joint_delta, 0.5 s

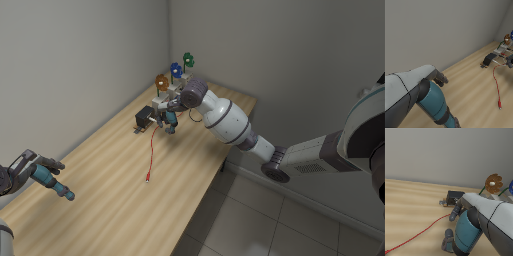R joints 38 18 -1 111 18 -94 37, 706 -272 94, 0 31 -95, 91 -39 -13, 12, tips 24 35 133, 26 82 136, 9 55 93. L joints 89 42 -70 83 89 -62 22, 804 132 180, -33 -33 -88, -90 38 20, 119, tips 22 14 152, 30 -130 154, 6 -130 154. Torso joints 495. Base. Camera 309 264 795, 31 -62 -72, -88 -48 4

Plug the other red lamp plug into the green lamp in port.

R484513425475712607231501t500500500i500500500m500500500
